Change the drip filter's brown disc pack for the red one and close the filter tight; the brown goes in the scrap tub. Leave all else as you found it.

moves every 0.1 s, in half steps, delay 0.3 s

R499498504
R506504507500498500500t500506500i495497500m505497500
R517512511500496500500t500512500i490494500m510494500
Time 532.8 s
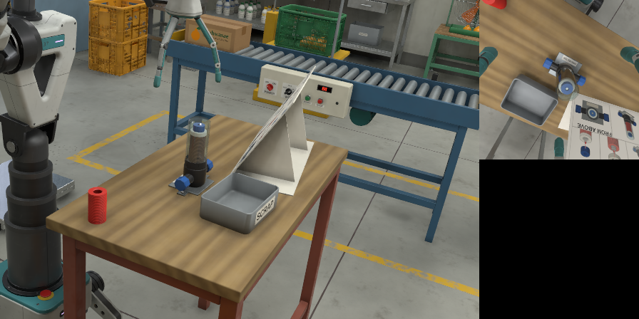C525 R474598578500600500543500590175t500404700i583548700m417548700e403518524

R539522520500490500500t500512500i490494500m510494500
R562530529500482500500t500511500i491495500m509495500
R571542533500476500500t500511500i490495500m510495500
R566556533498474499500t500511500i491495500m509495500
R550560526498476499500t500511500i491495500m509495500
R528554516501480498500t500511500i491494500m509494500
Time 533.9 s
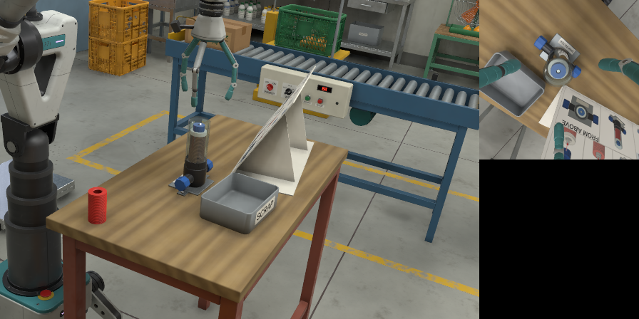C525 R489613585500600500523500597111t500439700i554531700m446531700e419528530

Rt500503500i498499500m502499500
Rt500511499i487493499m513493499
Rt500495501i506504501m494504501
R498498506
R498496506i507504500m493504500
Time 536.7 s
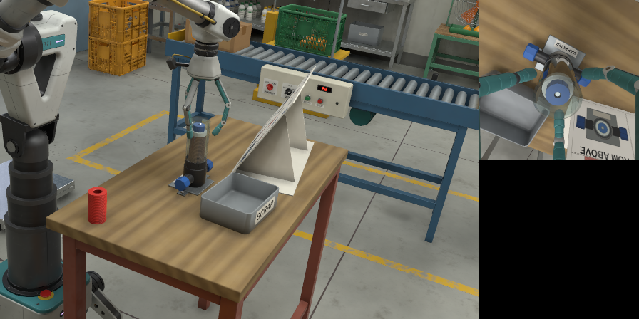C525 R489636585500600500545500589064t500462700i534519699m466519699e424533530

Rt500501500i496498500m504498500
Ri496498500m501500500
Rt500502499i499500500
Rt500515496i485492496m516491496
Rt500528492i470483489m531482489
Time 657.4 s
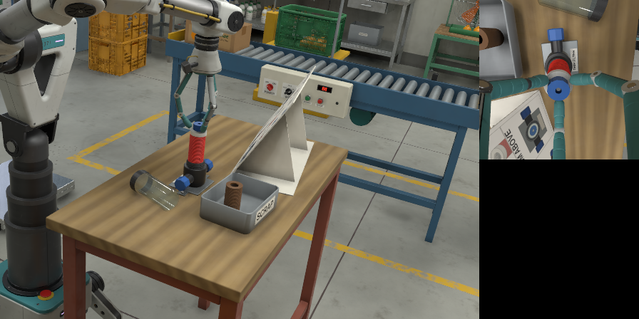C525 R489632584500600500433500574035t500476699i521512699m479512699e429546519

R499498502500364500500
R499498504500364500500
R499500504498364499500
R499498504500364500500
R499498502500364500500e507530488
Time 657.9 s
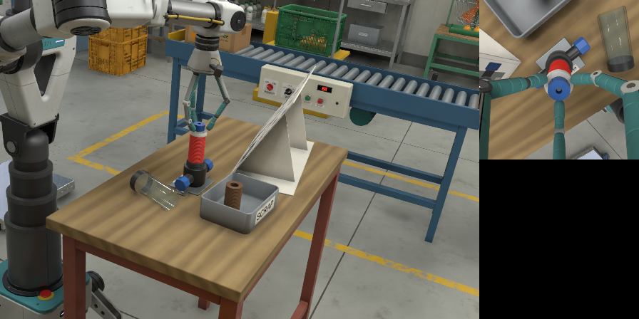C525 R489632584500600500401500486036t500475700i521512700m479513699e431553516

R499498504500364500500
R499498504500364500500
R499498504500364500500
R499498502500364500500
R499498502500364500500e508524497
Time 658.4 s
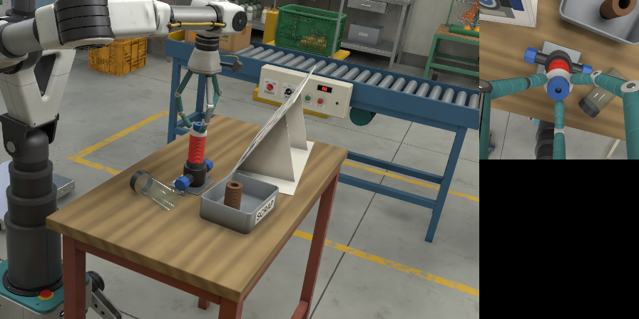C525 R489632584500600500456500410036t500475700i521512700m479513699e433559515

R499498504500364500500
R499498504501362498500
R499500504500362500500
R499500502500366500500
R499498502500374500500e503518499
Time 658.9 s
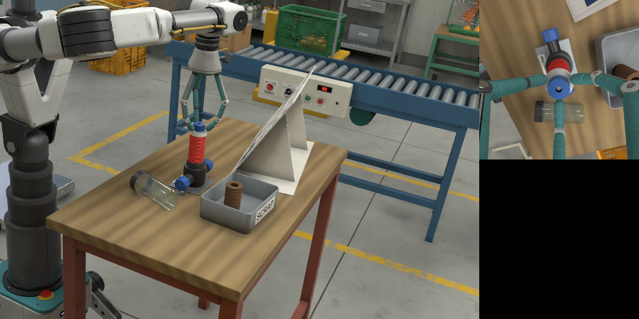C525 R489632584500600500550500414036t500475700i521512700m479513699e435565514

R499498504500388500500
R499498502500412500500
R499498504498436499500
R499498504500462500500
R499498504
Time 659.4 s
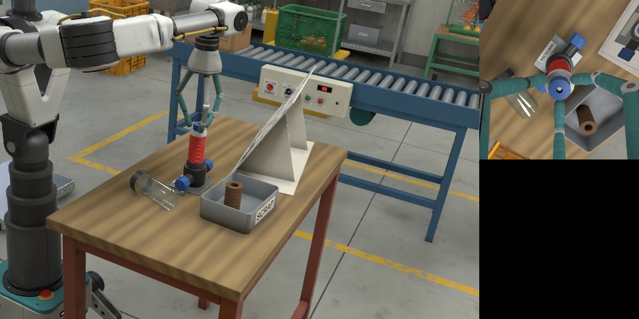C525 R489632584500600500599500486036t500475700i521512700m479513699e436568513

R499498504500494500500
hold
hold
R499498504500502500500t500503500i497499500m502498500
R499498502500506500500t500505500i495498500m504497500
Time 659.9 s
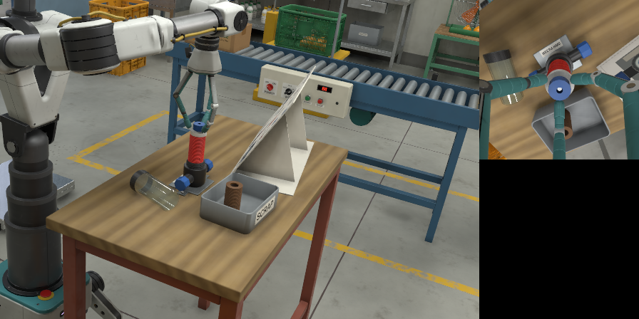C525 R489632584500600500600500509036t500475700i521512700m479513699e436569513

R499498502500512500500t500505500i495498500
R499498502500520500500t500505500i496497500m504498500
R499498502500540500500t500505500i500499500m504498500
R499500502500560500500t500501499i498499499m501499499
R499500504498586499500t500508497i488495496m509494496
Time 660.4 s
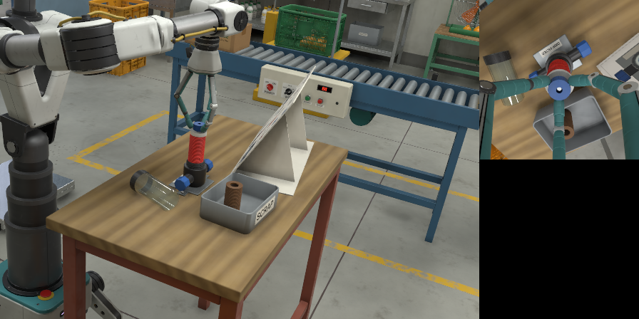C525 R489632584500600500600500501027t500480700i518510700m483510700e436569513

R499500504498608499500t500515495i478490492m517489493
R499498504500624500500t500517494i476489491m519488492e493478501
R499498502500636500500t500513496i481491493m515490494
R499498502500640500500
R499498502500644500500
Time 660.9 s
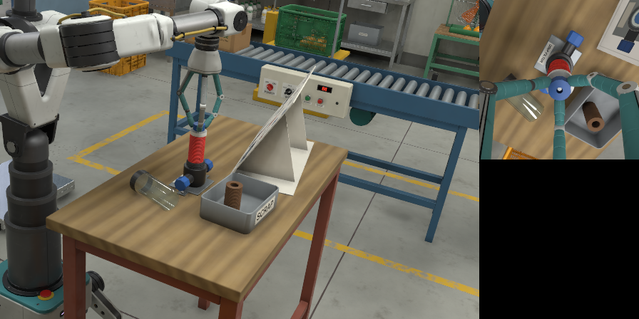C525 R489632584500600500583500445023t500482699i516509699m484510699e435567513

R499498502500644500500t500514495i479490492m518489493
R499498502500644500500t500512496i481491493m516490494e490472503
R499498502500644500500t500513496i480490493m517490494
R499496502500644500500t500516495i478489492m519488493
R499498502500644500500t500518494i476488490m522487491
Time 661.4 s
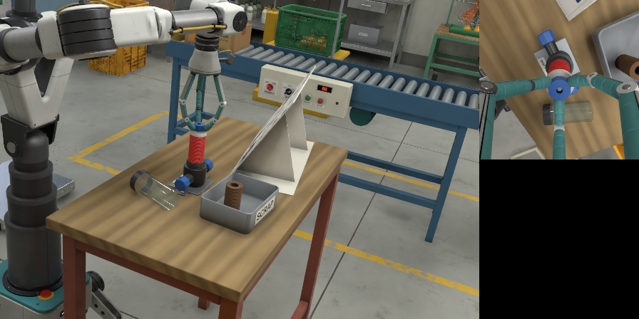C525 R489632584500600500496500400023t500482699i516509699m484509699e434562514

R499498502500644500500t500513496i482492493m516491494
R497498501500644500500e489466511
R497498501500644500500
R497496501500644500500t500514496i481491493m517490494
R499498502499642502500t500516495i479489492m520489492
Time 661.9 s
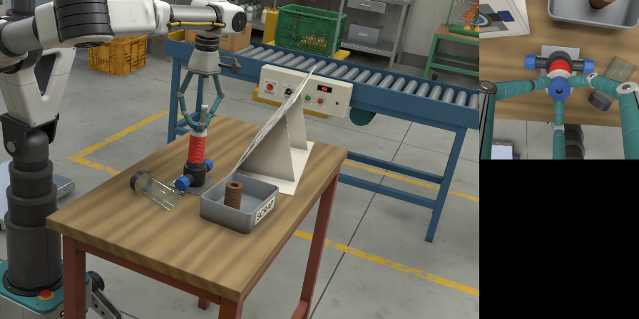C525 R489633584500600501412500452023t500482699i516509699m484509699e432555515

R499496502499642502500t500514496i481490493m517490494
R499498504500644500500t500516495i479489492m520489492
R497498503498644499500t500513496i481490493m518490494e486462518
R497498503500644500500t500512496i482491494m516490494
R497496503500644500500
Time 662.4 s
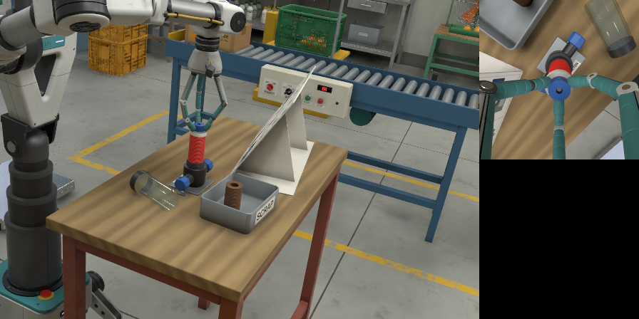C525 R489633584500600500414500550023t500482699i516509699m484509699e429548518

R499496504500642500500t500514496i480490493m519489493
R499498504500626500500t500512497i483491494m517491494e489464528
R499498504500608500500
R499498502500580500500t500512496
R499498502500556500500
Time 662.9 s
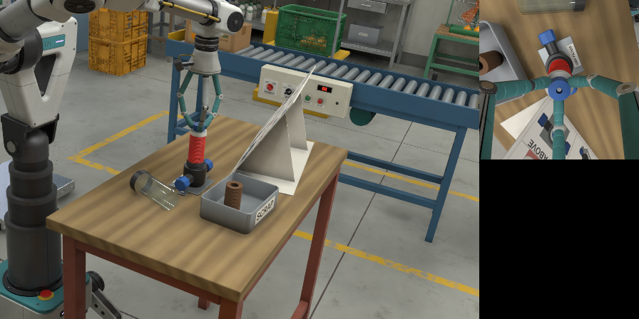C525 R489633584500600500497500600023t500482699i516509699m484509699e426540523

R499498502500532500500
R499496504500516500500
hold
hold
hold
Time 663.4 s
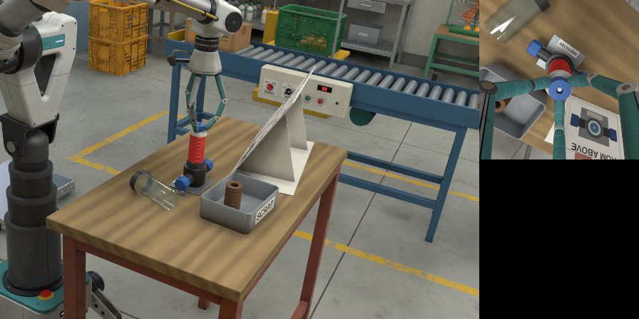C525 R489633584500600500536500593023t500482699i516509699m484510699e425536526

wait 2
R499498504500498500500t500506498i491495497m508495497
R499498504500494500500t500501500i500500501m500500501
R499498504500484500500t500499500i501501500m499501500
R499498502500472500500t500499500i501501500m499501500
R499498502500446500500t500498499i502501499m499501499
R499498502498418499500t500498500i502501500m498501500
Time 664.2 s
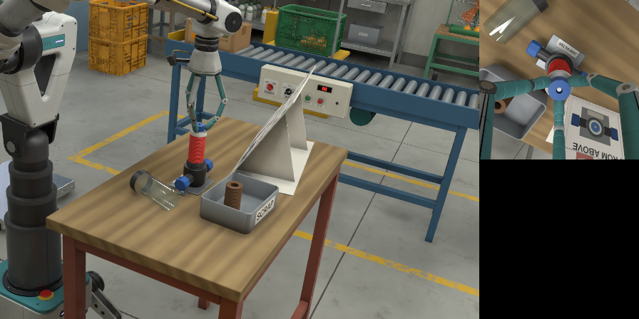C525 R489632584500600500534500594027t500481699i517510700m482510700e425536525

R499498502498392499500t500497500i503501500m497502500
R499498504498376499500t500498500i502501500
R499498504500368500500t500498500i502501500
R499498502500366500500e515540478
R499498502500364500500t500499501
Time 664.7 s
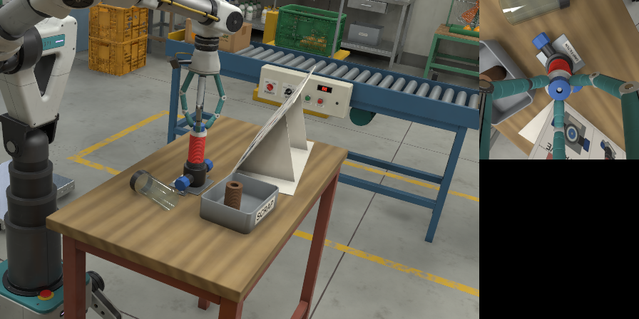C525 R489632584500600500485500599033t500477699i520512700m480512699e427542522

R499498504500364500500
R499500504500364500500t500499500
R499498502498364499500e512536486
R499498502498364499500
R499498504500364500500
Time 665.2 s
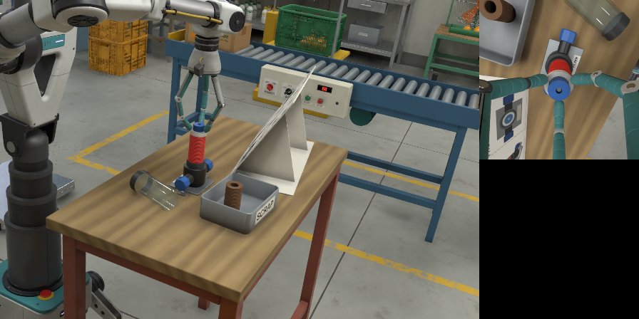C525 R489632584500600501406500534036t500476700i521512700m479512699e430550518

R499498504500364500500e509530488
R499500502500364500500
R499498502500362500500
R499498504500362500500
R499498504500364500500
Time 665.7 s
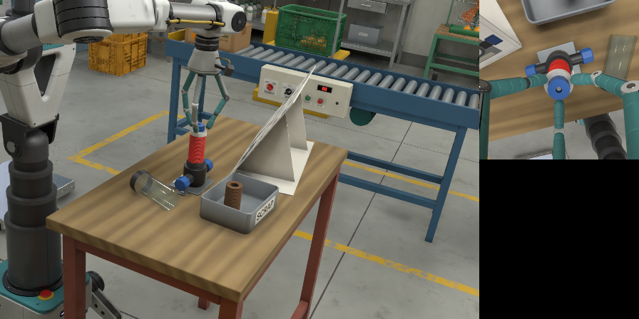C525 R489632584500600500414500449036t500475699i521512700m479512699e432556515

R499498504500364500500e507524494
R499498504500364500500
R499498504500364500500
R499500502500364500500
R499498502501362498500
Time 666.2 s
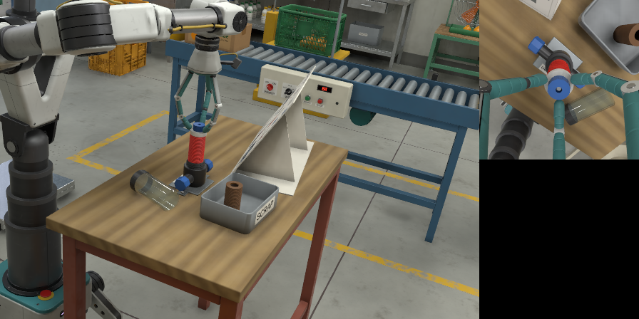C525 R489632584500600500494500400036t500475699i521512700m479512699e434562514

R499498502500362500500
R499498504500364500500e506520496
R499500504500374500500
R499498504500388500500
R499498502500412500500
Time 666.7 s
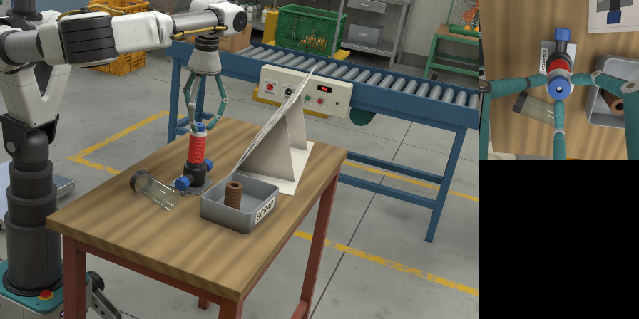C525 R489632584500600500586500448036t500475699i521512700m479512699e436567513

R499498502500436500500
R499498504498462499500
R499498504
hold
R499498502500500500500
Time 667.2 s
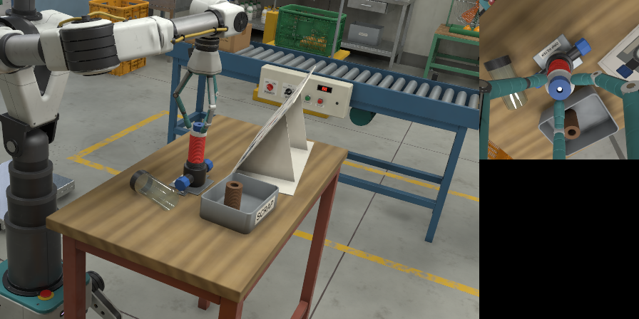C525 R489632584500600501600500505036t500475699i521512700m479512699e436570513

R499498502
hold
Rt500504500i495497500m504498500
R499498504500502500500
R499498504500508500500t500504500m504498500
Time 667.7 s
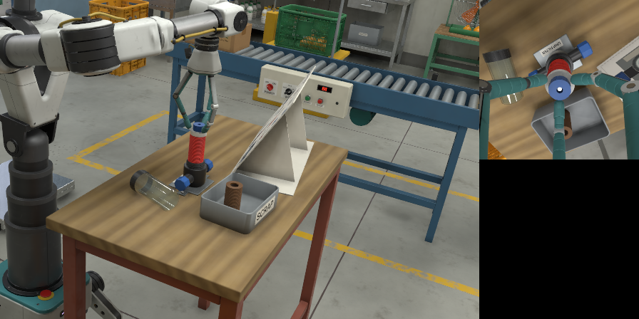C525 R489632584500600500600500509036t500475699i521512700m479512699e436570513

R499498502500514500500t500504500i499500499m504498500
R499498502500530500500t500504500m504497500
R499498502500550500500t500504501m499500500
R499498504500574500500t500505498i490494497m508495497
R499500504500598500500t500512495i481489493m517489493
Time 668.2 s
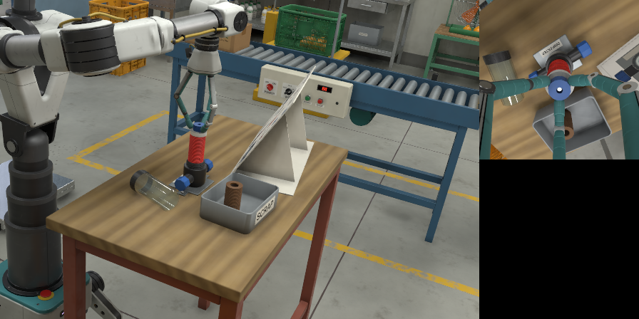C525 R489632584500600500600500504027t500481699i518510700m483510700e436570513

R500500504500614500500t500518492i474485489m524485489
R499498504500624500500t500512496i482491494m516490494e493478501
R499498504500628500500
R499498502500630500500
R499498502500632500500
